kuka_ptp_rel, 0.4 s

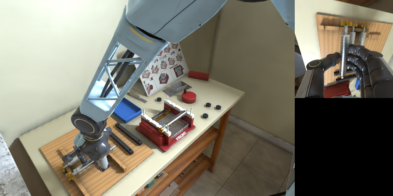R joints -49 51 -23 101 18 19 29, 712 350 100, 29 -5 -96, 94 -15 29, 19, tips 0 -22 176, 30 21 178, 0 20 179, -30 20 178. Torso joints 646. Base. Camera 274 586 697, 50 -64 -59, -80 -60 -3

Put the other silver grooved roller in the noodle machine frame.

PTP_REL {A1 8.85, A2 -4.71, A3 4.26, A4 3.32, A5 0.80, A6 4.87, A7 -8.04}
GRIP(4.0)
